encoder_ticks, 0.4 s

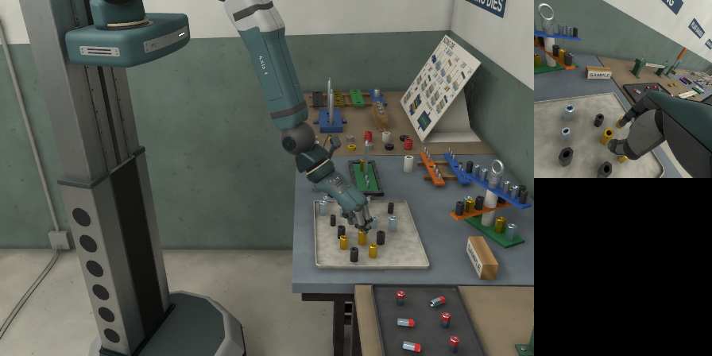R joints 14 82 78 -20 28, 682 -121 63, 18 25 -95, 81 -59 0, 16, tips 15 25 124, 15 69 125, 6 43 74. Torso joints 932. Base. Camera 844 -1046 662, -33 82 -46, 93 35 -4
2203,2980,2935,1816,2372,16,15,25,124,15,69,125,6,43,74,932,0,0,2048

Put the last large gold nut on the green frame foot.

2192,3021,2885,1825,2372,16,15,24,124,15,69,125,6,44,74,932,0,0,2048
